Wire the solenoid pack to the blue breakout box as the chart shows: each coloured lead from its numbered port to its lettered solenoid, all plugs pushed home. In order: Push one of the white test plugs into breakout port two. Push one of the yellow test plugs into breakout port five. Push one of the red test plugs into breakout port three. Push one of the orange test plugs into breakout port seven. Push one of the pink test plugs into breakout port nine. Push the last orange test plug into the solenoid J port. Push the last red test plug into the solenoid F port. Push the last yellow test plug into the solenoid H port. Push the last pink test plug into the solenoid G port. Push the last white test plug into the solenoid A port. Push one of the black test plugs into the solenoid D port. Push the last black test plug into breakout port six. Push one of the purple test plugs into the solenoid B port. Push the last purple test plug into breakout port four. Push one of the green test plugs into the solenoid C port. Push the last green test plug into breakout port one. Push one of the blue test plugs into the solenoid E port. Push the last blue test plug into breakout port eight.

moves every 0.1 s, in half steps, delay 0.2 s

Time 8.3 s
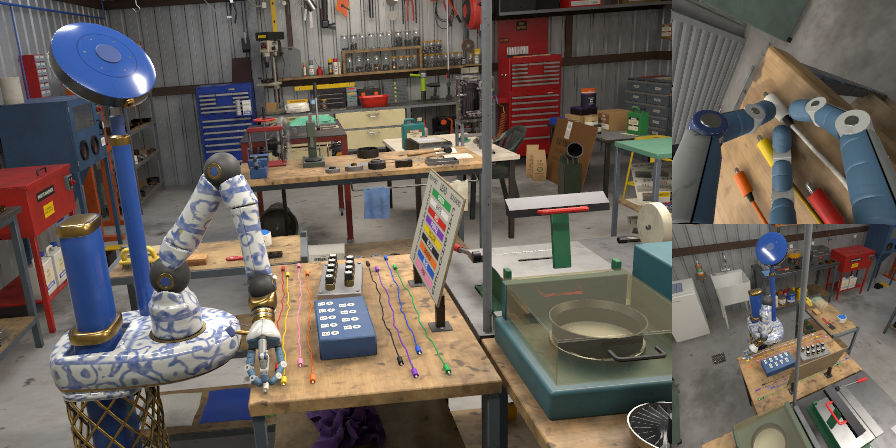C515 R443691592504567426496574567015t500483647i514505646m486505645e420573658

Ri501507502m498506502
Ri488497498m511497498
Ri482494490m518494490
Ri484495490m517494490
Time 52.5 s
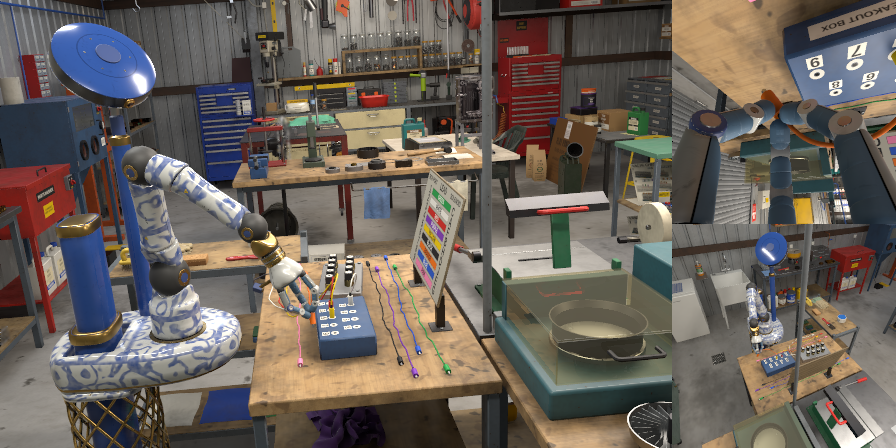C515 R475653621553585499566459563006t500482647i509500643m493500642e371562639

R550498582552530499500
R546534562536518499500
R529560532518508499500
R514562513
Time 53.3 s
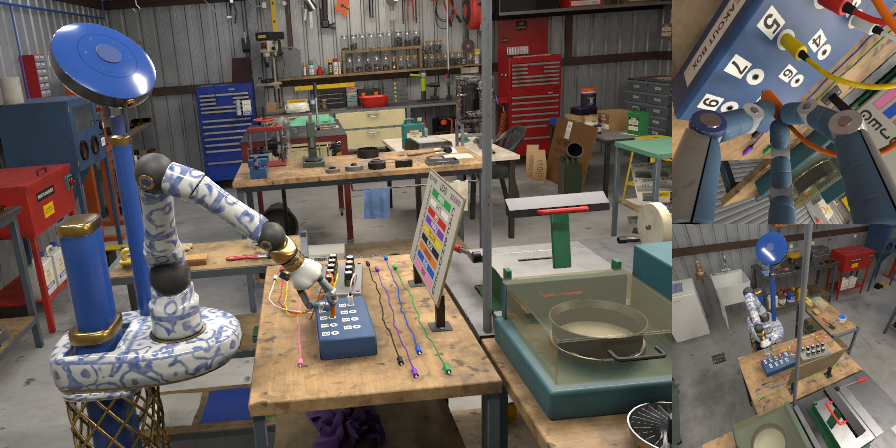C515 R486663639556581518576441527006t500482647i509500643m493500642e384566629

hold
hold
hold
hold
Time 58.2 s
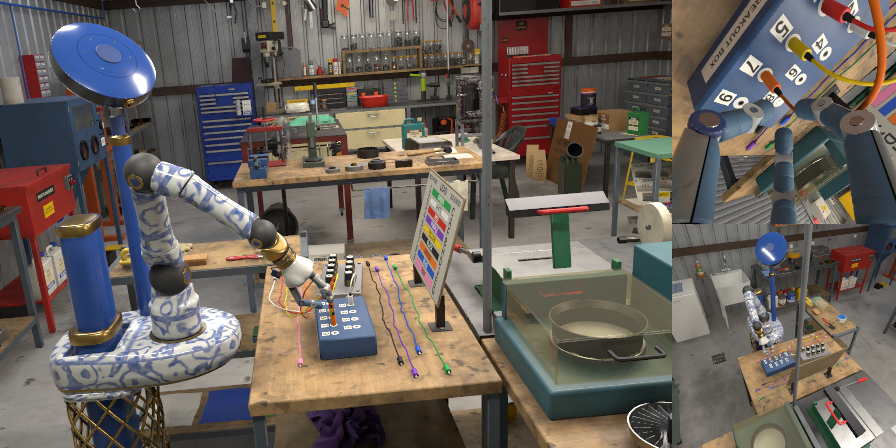C515 R478654636556581517575442532022t500481647i517510647m484509647e373564634

R461480496444464510500e463496532
R469498497442462511500e477500508
R475508500441462514500e495500503
R480514502442464519500e510498501
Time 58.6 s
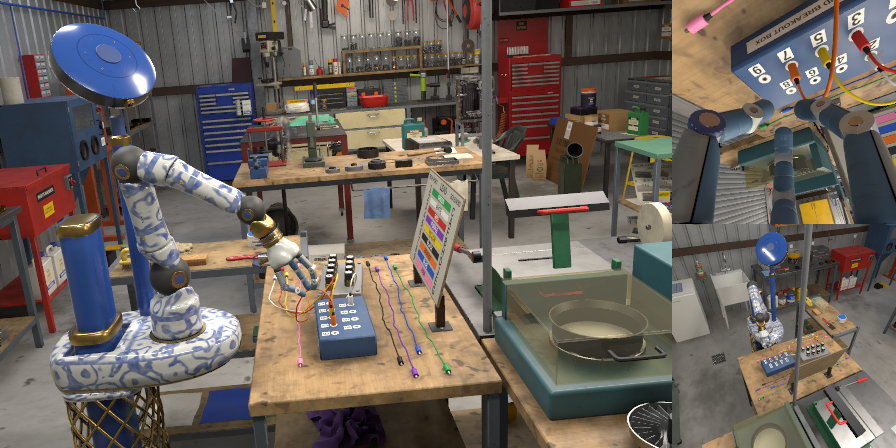C515 R470648635550587499567463564021t500481647i516510647m484509647e365562642

R483520502443464520500e523498504
R484526500445462524500e532496508
R484532500446462526500e544494517
R485536502447466529500e554490536
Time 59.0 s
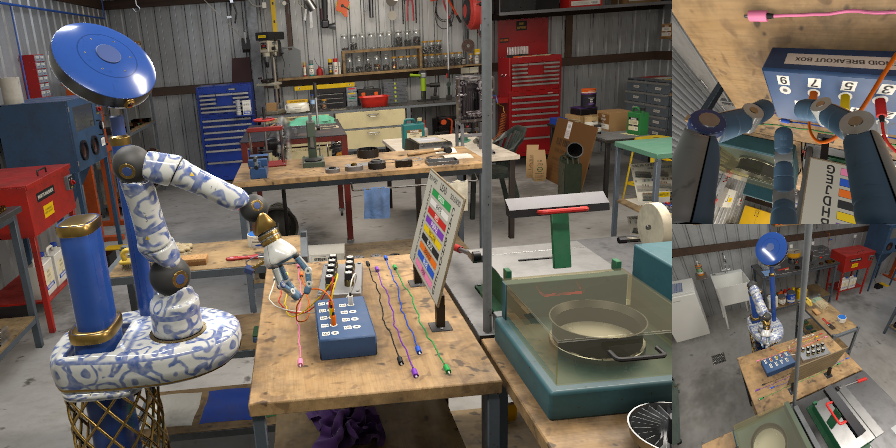C515 R465653634540587471543510590021t500481647i516510647m484509647e368561643

R487540501448466533500
R486548496449466535500
R489558492453470535500
R491564487457472538500
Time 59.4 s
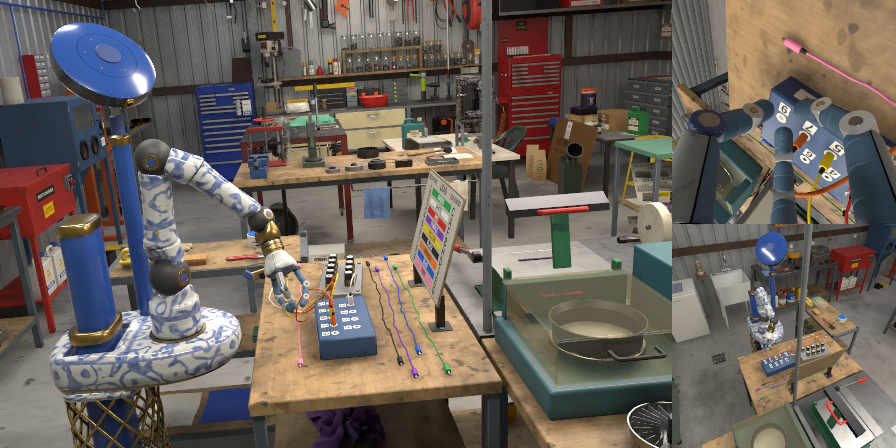C515 R461663633531579447511553584021t500481647i516510647m484509647e381560658

R495570482464478534500e589548645
R497572479475484525500e587560616
R499562478486490517500e571560591
R502544483495496507500e547552568
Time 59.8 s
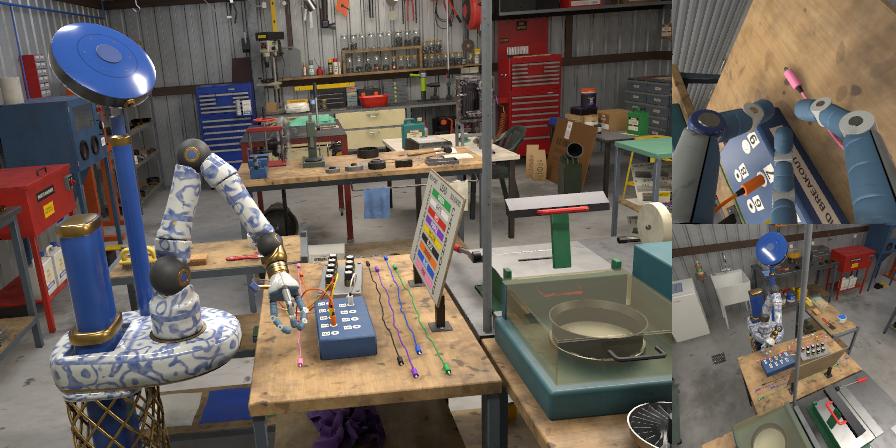C515 R460678629524568431483573566021t500481647i516510647m484509647e401569690

R501522490
R500506496500500500500
hold
hold
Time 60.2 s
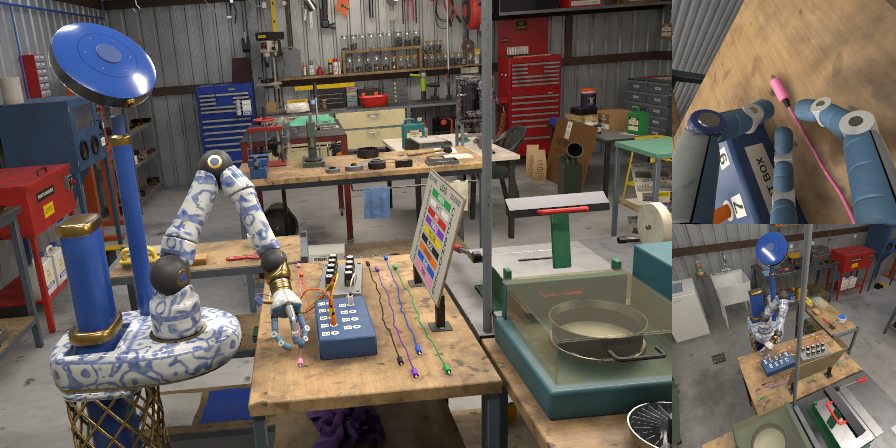C515 R460684626523567429479574563021t500481647i516510647m484509647e408577699

R503502496
R505504488
R506508483
R508512482
R509514479
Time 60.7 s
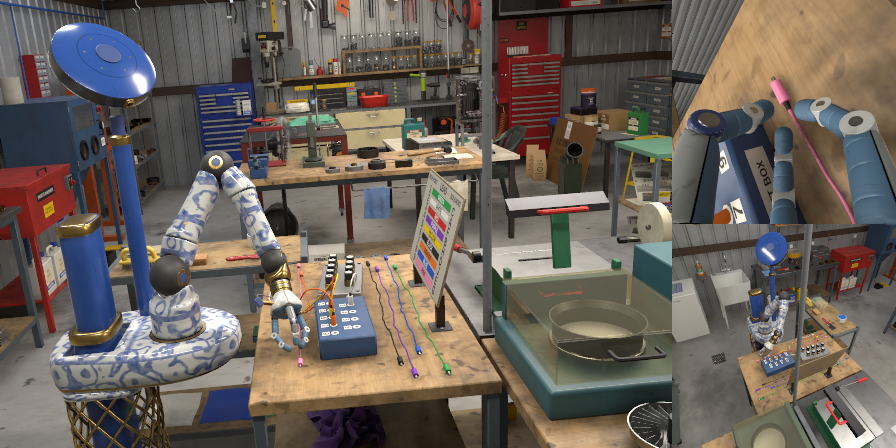C515 R461684625523567429479574563021t500481647i516510647m484509647e410578700

R507516480
R506518485
R504518491
R503514496
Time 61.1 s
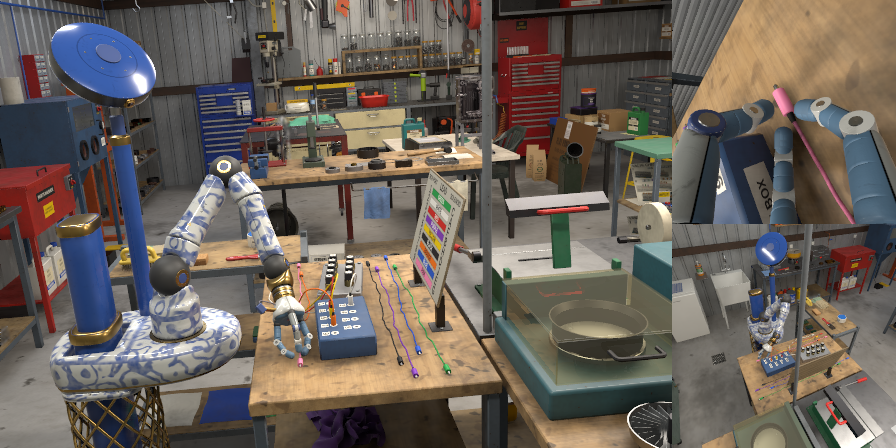C515 R463688621523567429479575563021t500481647i516510647m484509647e415584704

R501512497m500501500
Ri500502500
Ri500504501m499505501
Ri501506502m499506502
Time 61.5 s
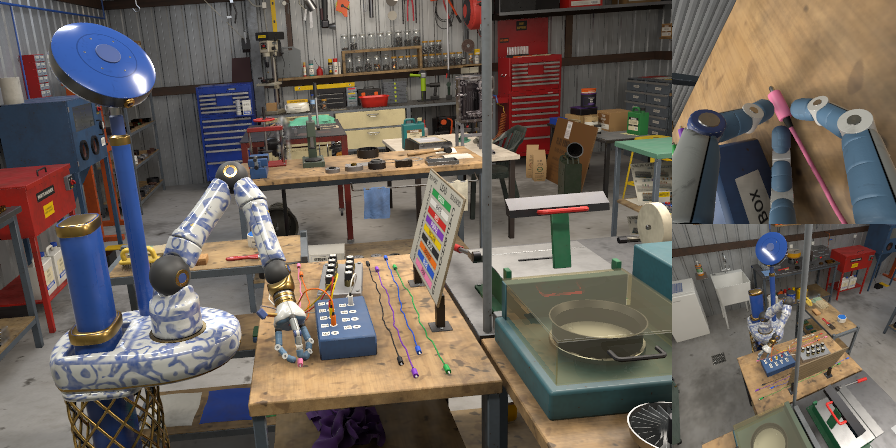C515 R463690620523566429479575563018t500481647i515505646m485504645e417588707

Rm498507502
Ri489497499m511498499
Ri482494491m518495491
Rm517495491
Ri489498493m511499494
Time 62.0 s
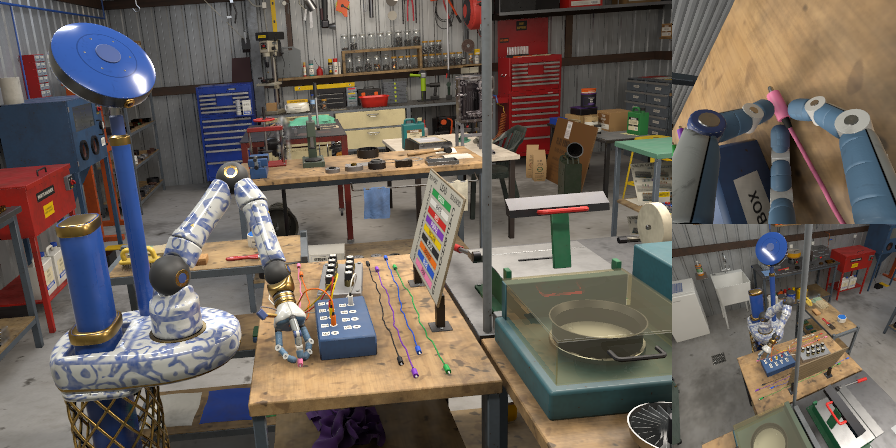C515 R463691620523567429479574563009t500481647i509503645m491503644e417588707

Ri490500495m510501495
hold
Rm510501496
hold
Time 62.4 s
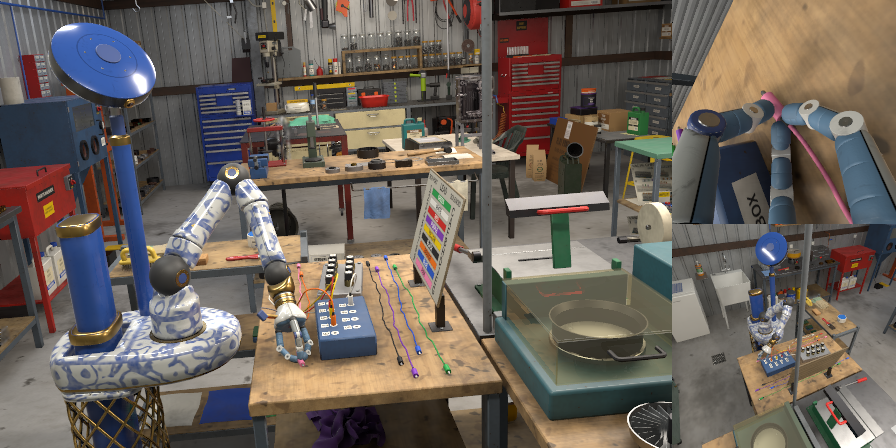C515 R463691619523567429479575563008t500482647i509502643m491502643e418588707

hold
hold
Ri483493488m517494489
Ri482494488
hold
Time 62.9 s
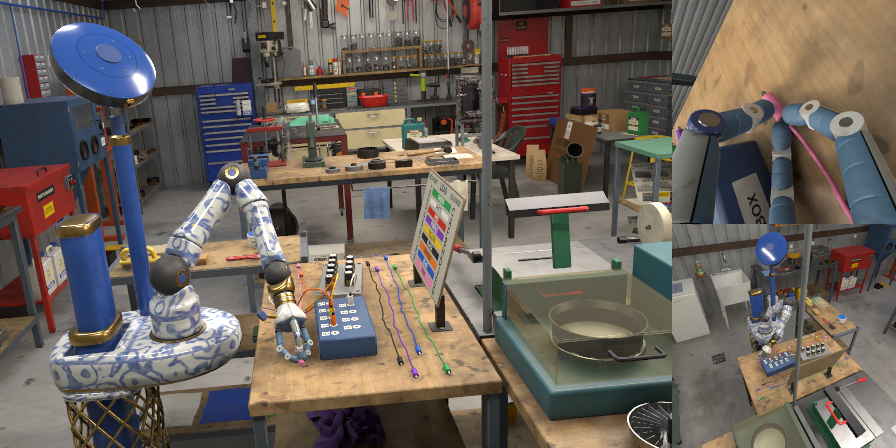C515 R463691620523567429479575563008t500482647i509502644m491502643e418588707

hold
Rm517497490
hold
hold
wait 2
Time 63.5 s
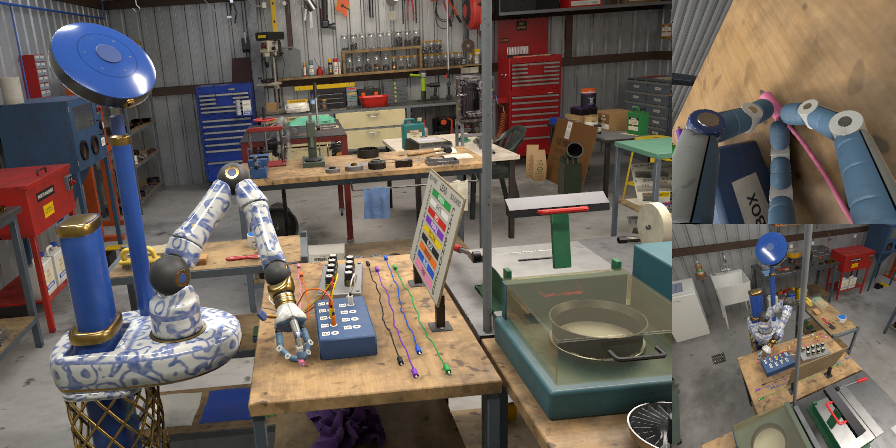C515 R463691620523567429479575563008t500481647i509501643m491500643e418588707

R500490500510506490500
R500480500521512479500
R499470498528516473500
R500464500533520468500
R502458499540524464500
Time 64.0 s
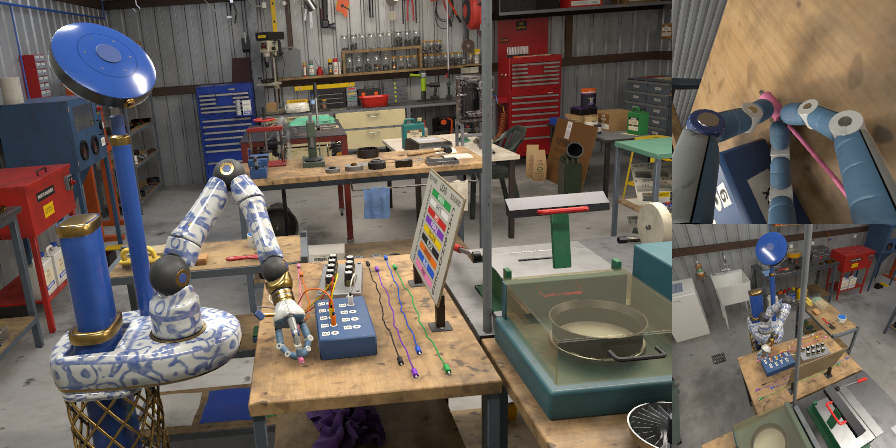C515 R464687620527572437494567574008t500481647i509501643m491500643e413582703

R504452498545526461500
R504450498549530464500
R507450501551530467500
R508446498551532467500
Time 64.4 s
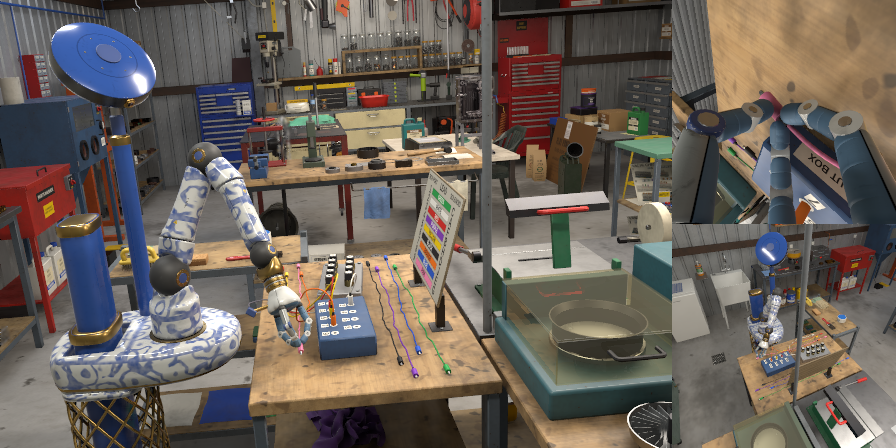C515 R464677620537582456526536590008t500481647i509501643m491501643e397564677

R510442501552532469500
R514442504553530473500e413500404
R517442502555530476500
R520442503557532480500
